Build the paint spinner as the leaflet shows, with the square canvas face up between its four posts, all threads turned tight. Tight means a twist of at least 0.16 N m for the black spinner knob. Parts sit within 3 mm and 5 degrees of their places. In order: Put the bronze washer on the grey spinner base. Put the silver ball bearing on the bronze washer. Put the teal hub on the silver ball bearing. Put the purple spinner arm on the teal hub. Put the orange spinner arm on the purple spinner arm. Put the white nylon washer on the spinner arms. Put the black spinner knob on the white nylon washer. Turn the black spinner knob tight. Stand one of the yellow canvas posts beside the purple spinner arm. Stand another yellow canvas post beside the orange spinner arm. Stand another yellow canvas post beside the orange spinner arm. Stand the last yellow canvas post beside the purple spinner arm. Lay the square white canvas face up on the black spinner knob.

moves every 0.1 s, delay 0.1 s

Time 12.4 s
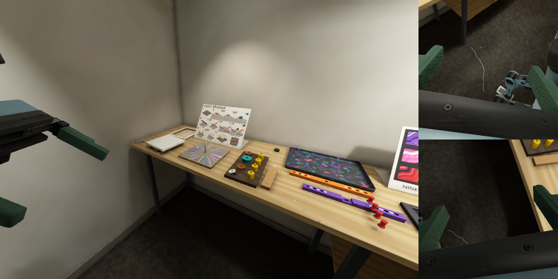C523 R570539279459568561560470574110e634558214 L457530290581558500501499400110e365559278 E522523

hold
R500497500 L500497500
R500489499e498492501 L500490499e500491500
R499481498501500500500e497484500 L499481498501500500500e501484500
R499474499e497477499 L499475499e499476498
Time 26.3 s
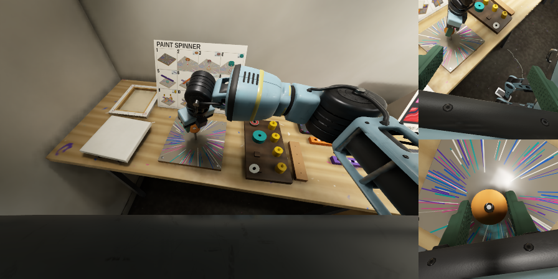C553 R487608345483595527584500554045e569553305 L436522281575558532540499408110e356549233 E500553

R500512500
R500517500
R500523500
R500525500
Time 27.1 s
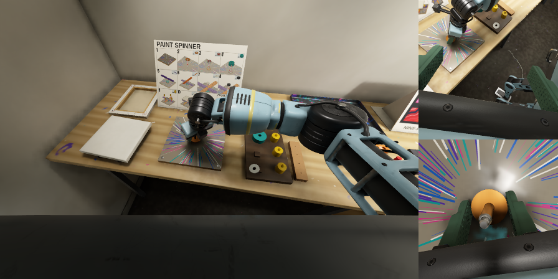C553 R487622345483595527584500554045e568560303 L436522281575558532540499408110e356549233 E500553

hold
hold
R500500500500500500513
hold
hold
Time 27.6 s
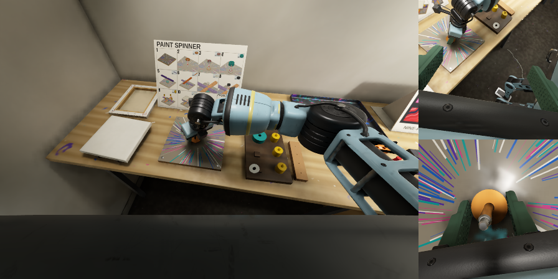C553 R487623345483595527584500554058e568561303 L436522281575558532540499408110e356549233 E500553

hold
R500495500
R500487500
R500473500
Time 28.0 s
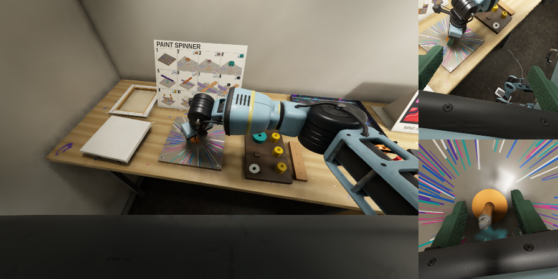C553 R487622345483595527584500554058e568560303 L436522281575558532540499408110e356549233 E500553

R500458500e503474503
R511455503500502500500
R531464510500506500500
R548480516500510500500
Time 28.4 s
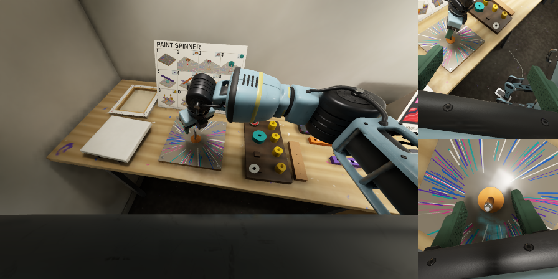C553 R491605346483594528586500552058e574550305 L436523282575558532540499408110e357550233 E500553

R558491520500513500500
R563498520500514500500
R564500521501513500500
R563501521501513500500
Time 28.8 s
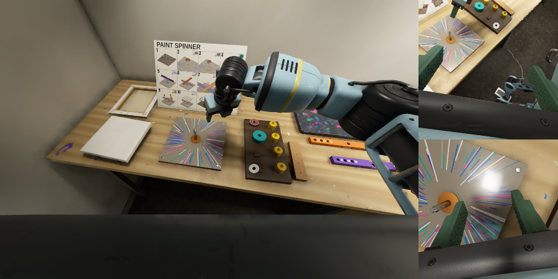C553 R517601355489594531594500534058e592549300 L436522282575558532540499408110e356550233 E500553

R564501521501514500500
R561504520501513500500e531499486
R555510518501512500500e525501487
R542514514500509500500
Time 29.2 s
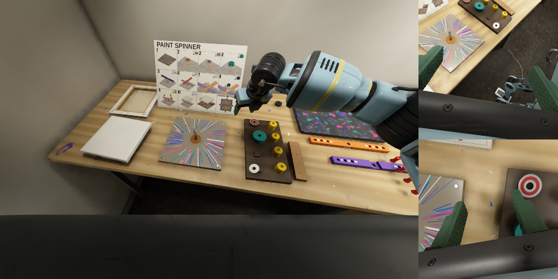C553 R541601362494594534599500517058e604549296 L436522281575558532540499408110e356549233 E500553

R527513509500506500500
R514511505500503500500
R506504502
hold
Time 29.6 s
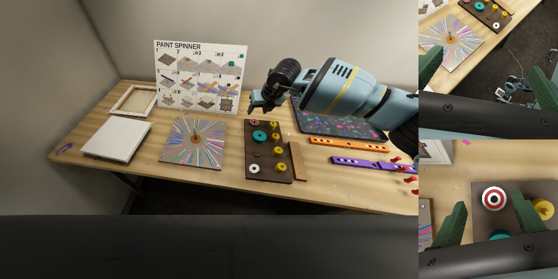C553 R554607367497594535600500507058e609551292 L436522281575558532540499408110e356549233 E500553

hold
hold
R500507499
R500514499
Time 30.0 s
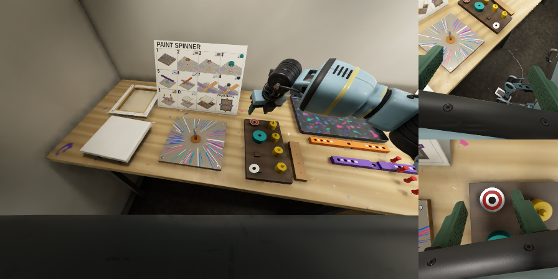C553 R555608367498594535600500507058e609551292 L436522281575558532540499408110e356549233 E500553

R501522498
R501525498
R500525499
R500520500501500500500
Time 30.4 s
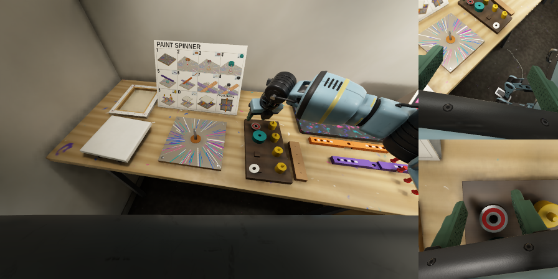C553 R555618366498594535600500507058e609556292 L436522281575558532540499408110e356549233 E500553

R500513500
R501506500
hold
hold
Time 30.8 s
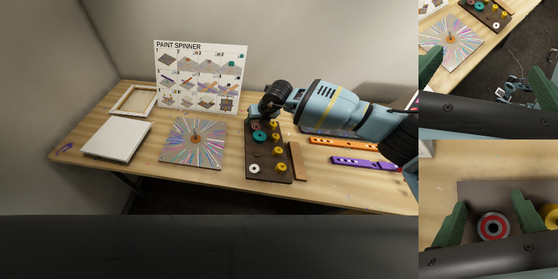C553 R555622366498593535600500507058e608558292 L436522281575558532540499408110e356549233 E500553

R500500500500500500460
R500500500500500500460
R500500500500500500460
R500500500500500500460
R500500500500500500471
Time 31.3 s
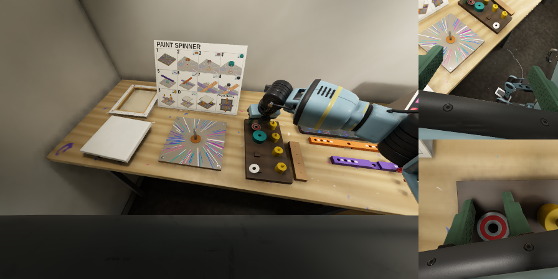C553 R555622366498593535600500507022e608558291 L436522281575558532540499408110e356549233 E500553

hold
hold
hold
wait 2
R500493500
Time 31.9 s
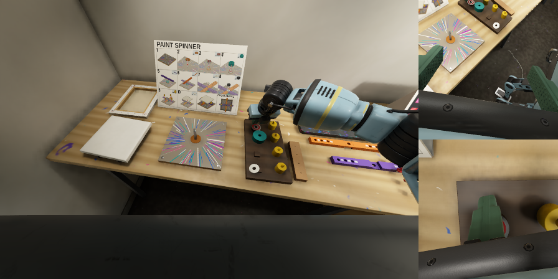C553 R555622366498593535600500507000e608558291 L436522281575558532540499408110e356549233 E500553

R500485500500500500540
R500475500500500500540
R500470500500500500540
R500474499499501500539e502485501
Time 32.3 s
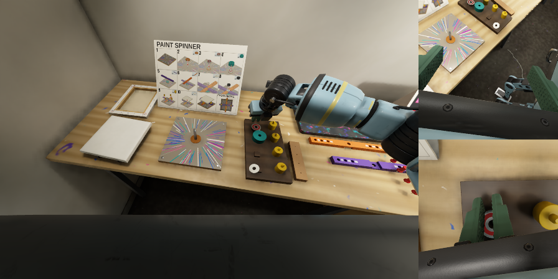C553 R555614366498593536600500507026e610554292 L436522281575558532540499408110e356549233 E500553

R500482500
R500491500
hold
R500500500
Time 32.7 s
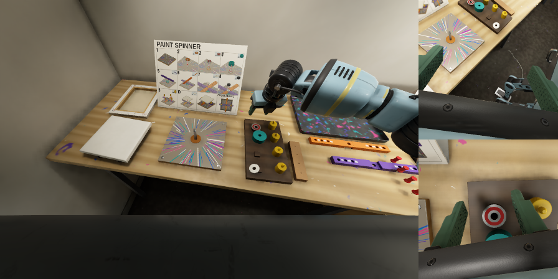C553 R555607366498594535600500506058e610551292 L436522281575558532540499408110e356549233 E500553

hold
R500500499
R500504492
R501509485
R501518483
R501525484500499500500
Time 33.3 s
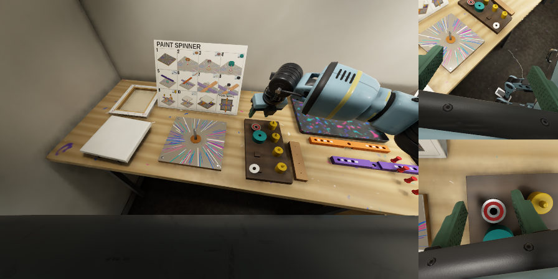C553 R555609361498594535600500506058e613553290 L436522281575558532540499408110e356549233 E500553

R501528490
R501525497
R500516500
R499507500
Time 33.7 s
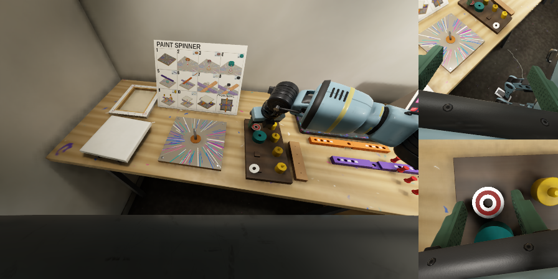C553 R556620358498594535600500507058e613557288 L436522281575558532540499408110e356549233 E500553

hold
hold
R500500500500500500460
R500500500500500500460
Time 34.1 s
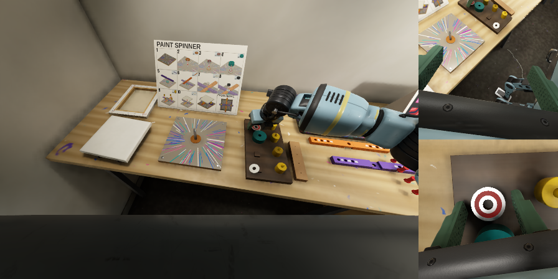C553 R555622358498594535600500507058e613558288 L436522281575558532540499408110e356549233 E500553

R500500500500500500460
R500500500500500500460
R500500500500500500490
R500500500500500500490
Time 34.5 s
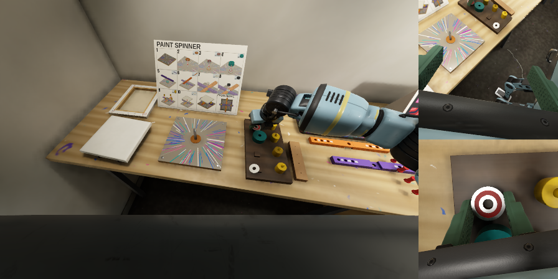C553 R555622358498594535600500507038e613558288 L436522281575558532540499408110e356549233 E500553

R500500500500500500490
R500500500500500500490
R500500500500500500490
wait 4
R500492500
R500483500
R496471499500499500500
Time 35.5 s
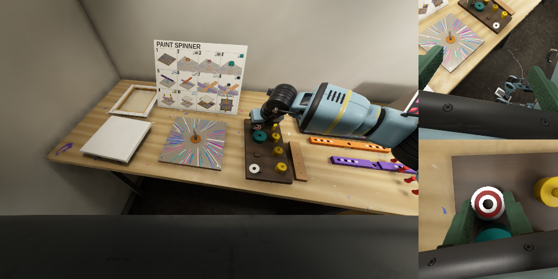C553 R555618358498594535600500507038e613556288 L436522281575558532540499408110e356549233 E500553

R489463496499498500500e498481504
R475461491500495500500e493480507
R461466486500491500500e486484511
R451481483499489500500e479492514
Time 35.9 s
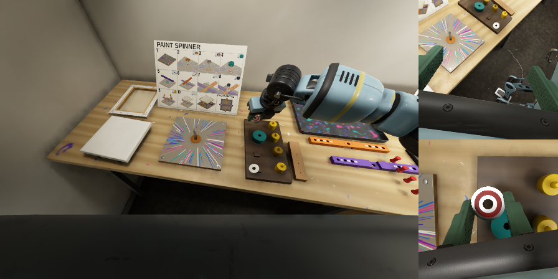C553 R545603354495594534599500515038e610549292 L436522282575558532540499408110e356550233 E500553

R445494482500488500500e473498516
R443500480500487500500e470501516
R443501480500487500500e468502516
R443500480500487501500e465501515
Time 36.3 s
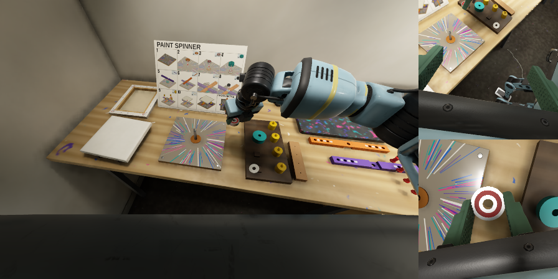C553 R520601346489594532594500534038e597549299 L436522281575558532540499408110e356549233 E500553

R444500480500487501500
R449499482500489500500
R457501484500490500500
R469501489500493501500
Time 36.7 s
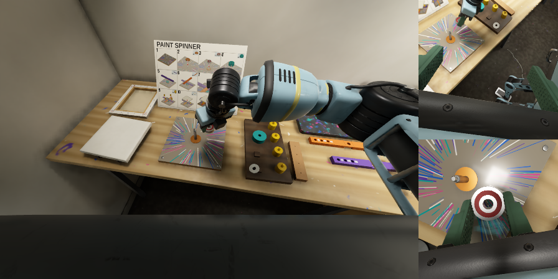C553 R498601338483594530587500550038e582549303 L436522281575558532540499408110e356549233 E500553

R481500493500496501500
R491500497500498500500
hold
hold
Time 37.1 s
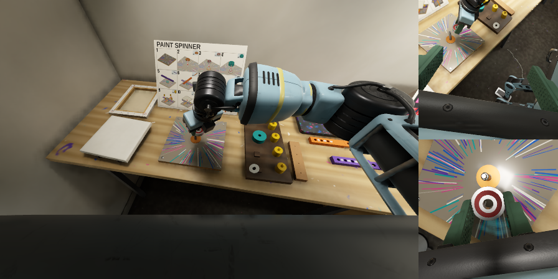C553 R493602336482594529585500553038e577550304 L436522281575558532540499408110e356549233 E500553

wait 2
R496501506
R492502513
R489503517
R489504517
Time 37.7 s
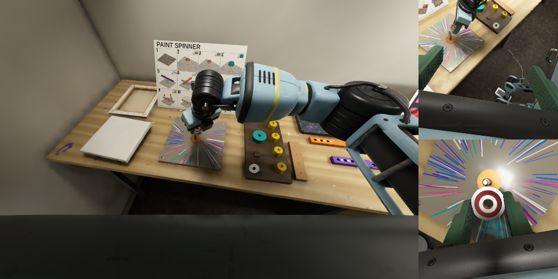C553 R491602339482594529585500553038e575550304 L436522281575558532540499408110e356549233 E500553

R494505510
R498506503
R500507500
R500508500
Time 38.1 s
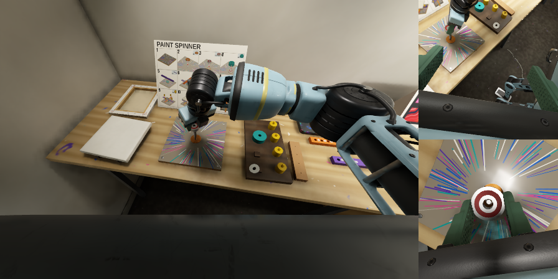C553 R488605344482594529585500553038e571552305 L436522281575558532540499408110e356549233 E500553

R500508500
R500508500
R500508500
R500508500
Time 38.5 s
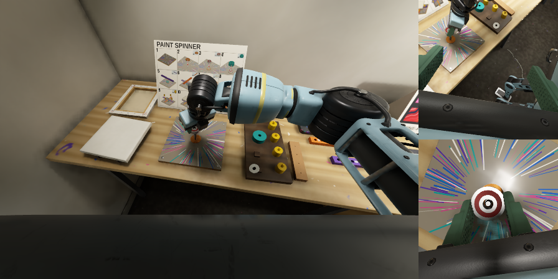C553 R488608344482594529585500553038e571553304 L436522281575558532540499408110e356549233 E500553

R501507500
R501508500
R501508500
hold
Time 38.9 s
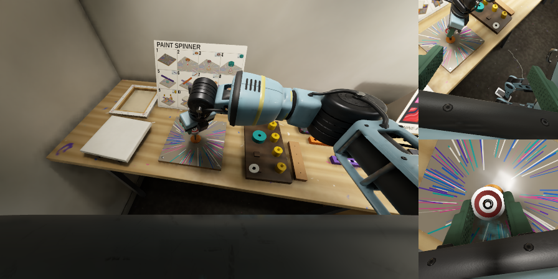C553 R488609344481594530585500553038e571554305 L436522282575558532540499408110e356549233 E500553

hold
R501504499
R501500499499500499511
hold
R500499499
hold
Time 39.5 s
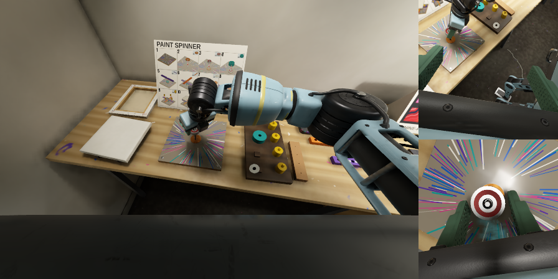C553 R488609343482594529585500553049e571554304 L436522281575558532540499408110e356549233 E500553

R500499500499500500500
R500499501496500498500
R500499500493500496500
R500498500491500494500
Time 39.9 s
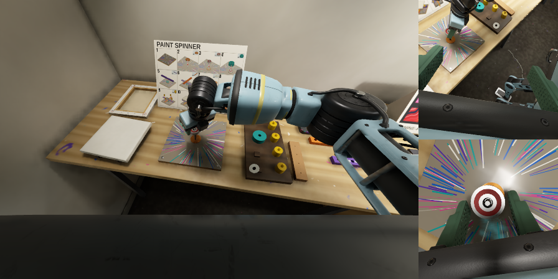C553 R488609344484595525585501553049e568553305 L436522281575558532540499408110e356549233 E500553

R500498500490500493500
R500497500489500493500
R500497500489500493500
R500497500490500494500
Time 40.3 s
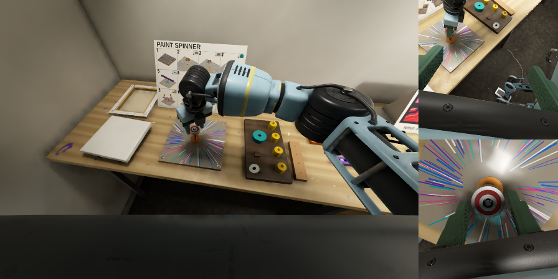C553 R488608344494599510585500553049e559551305 L436522281575558532540499408110e356549233 E500553

R500497500492500495500
R500498500495500497500
hold
hold
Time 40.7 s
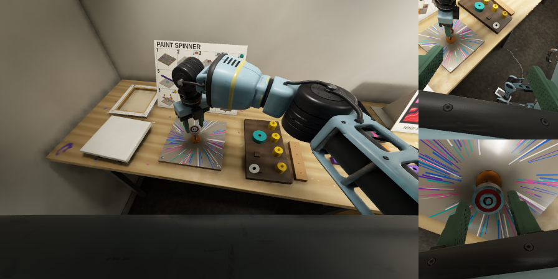C553 R488606344499600499585501553049e554550304 L436522281575558532540499408110e356549233 E500553

R500501500501500500471
hold
hold
hold
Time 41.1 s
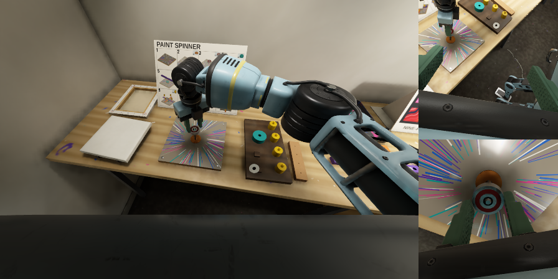C553 R488607344499600500585500553032e554550304 L436522281575558532540499408110e356549233 E500553

hold
R500503500
R500507500
R500509500
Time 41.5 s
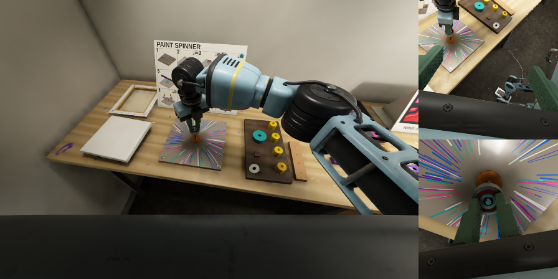C553 R488607344499600500585500553020e554551304 L436522281575558532540499408110e356549233 E500553

R500512500
R500519500
R500524500
R500526500
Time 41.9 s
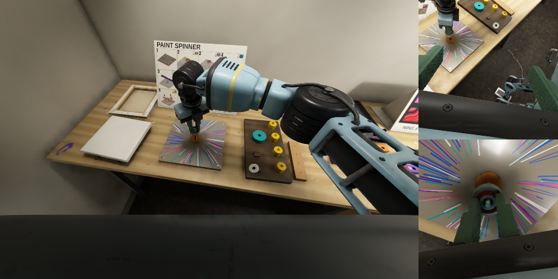C553 R488609344499600500585500553020e554552305 L436522282575558532540499408110e356550233 E500553

R500527500
R500527500
R500526500
R500525500
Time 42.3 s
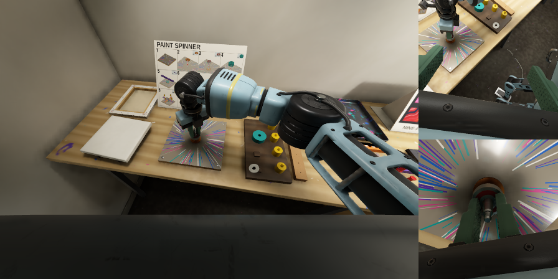C553 R488618344499600500585500553020e553557304 L436522281575558532540499408110e356549233 E500553

R500523500
R500519500
hold
hold
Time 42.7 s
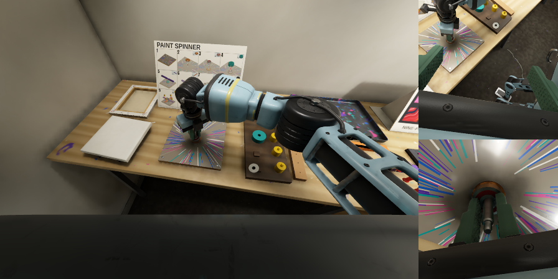C552 R488620345500600501585500553020e552557304 L436522282575558532540499408110e356550234 E500553

hold
R500514500
R500509500
R500504499
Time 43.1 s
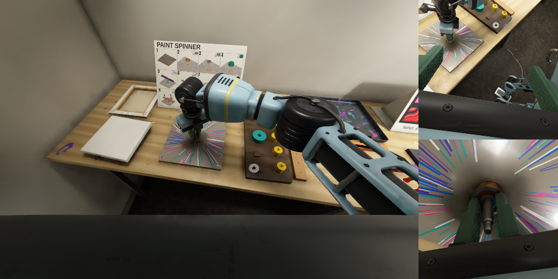C553 R488620344500600500585500553020e552557304 L436522281575558532540499408110e356549233 E500553

R500500499499500501506
hold
hold
R501500500
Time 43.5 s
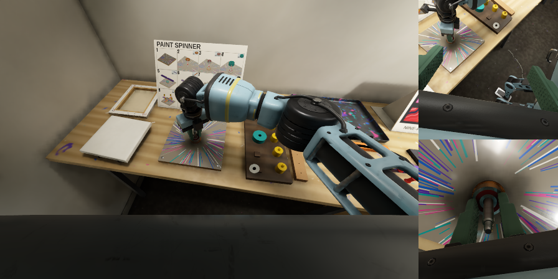C553 R488620343500600499585500553026e553557303 L436522281575558532540499408110e356549233 E500553

R501498500
R500492500
R500483500
R500468500
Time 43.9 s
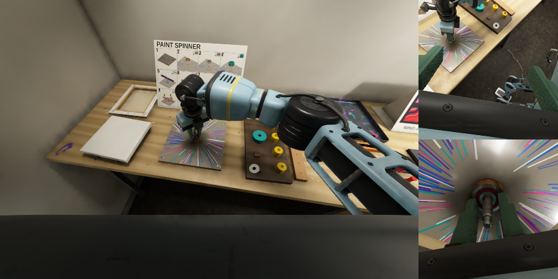C553 R488616343499600500585501553026e554555304 L436522281575558532540499408110e356549233 E500553

R504458500501500500540
R523465501503500501540
R546481501505501503540
R559492502507502505532
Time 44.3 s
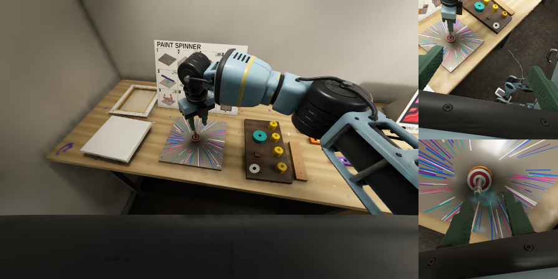C553 R498602344497600504585500552055e568548305 L436522281575558532539499408110e357549233 E500553

R562498502508503505500
R562501501507503504500e568500483
R562501501507502504500e564499478
R562500502508502504500
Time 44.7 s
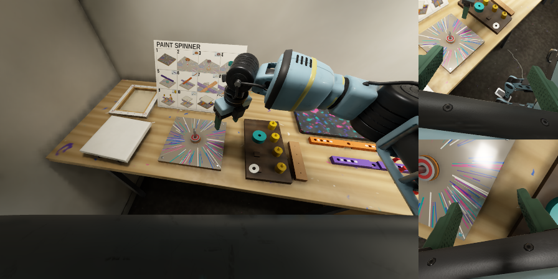C553 R526601344491598517587500549072e598548298 L436522281575558532540499408110e356549233 E500553

R561501502507502504500
R556506502506502504500
R548512501506501503500
R533513500504501502500
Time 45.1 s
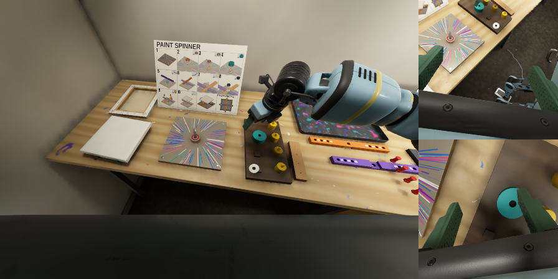C553 R548603345486595526588500547072e616550288 L436522281575558532540499408110e356549233 E500553

R520511500502501502500
R509507501
hold
hold
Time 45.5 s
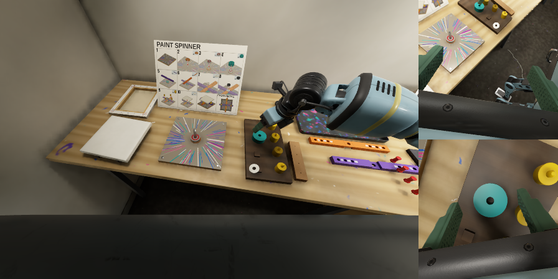C553 R556607345484594529589501546072e624552280 L436522281575558532540499408110e356549233 E500553

hold
R500506499501500499500
R500514499
R500522498
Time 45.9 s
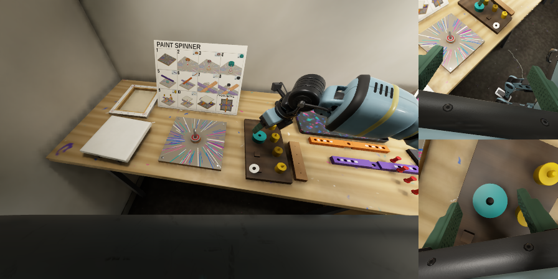C553 R556609345485594530589500546072e624553280 L436522281575558532540499408110e356549233 E500553

R499527498500501500500e499508500
R500526499
R500520500
R500512500
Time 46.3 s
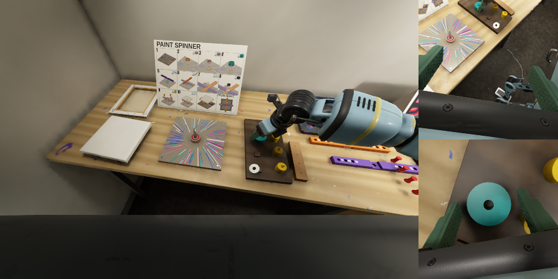C553 R555620344485594530589499545072e623557280 L436522281575558532540499408110e356549233 E500553

R500506499
hold
hold
R500500500500500500460
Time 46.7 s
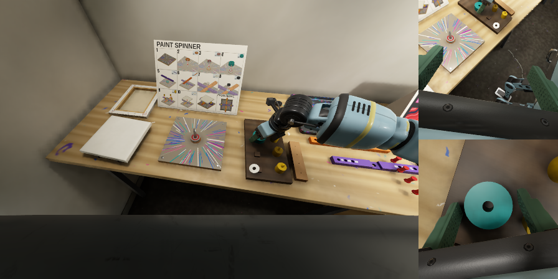C553 R555621344485594530589499545072e623558280 L436522281575558532540499408110e356549233 E500553

R500500500500500500460
R500500500500500500460
R500500500500500500460
R500500500500500500490
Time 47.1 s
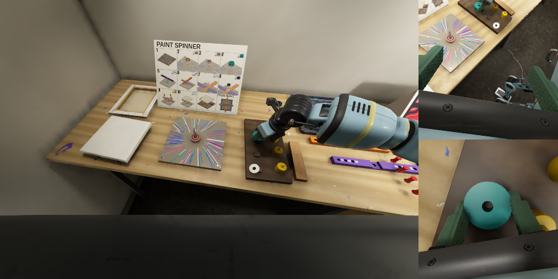C553 R555621344485594530589499546051e623558280 L436522281575558532540499408110e356549233 E500553

R500500500500500500490
R500500500500500500490
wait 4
R500491500
R499481500
R492466499
R482457497500499500500
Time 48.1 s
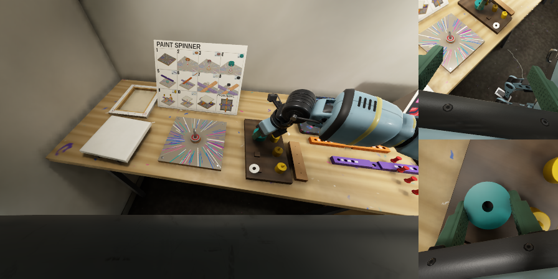C553 R554613344485594531589500545051e623555281 L436522281575558532540499408110e356549233 E500553

R465462495500498500500
R449474493500497500500e471488526
R439487491499497500500e461493530
R436496490e455499530
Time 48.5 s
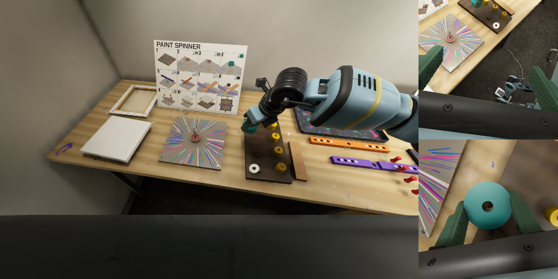C553 R534601341484594530587500549051e611550291 L436522281575558532540499408110e356549233 E500553

R435501490500498500500e452502527
R436500490500497500500e449501524
R440499491500497501500e451501519
R447501492500497501500e455502514
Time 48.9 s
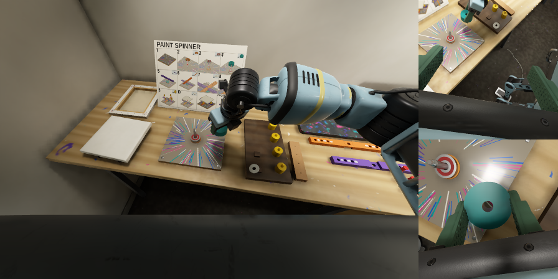C553 R506601337483594528586500552051e589550301 L436522281575558532540499408110e356549233 E500553

R461500494
R476500496
R489500498
hold
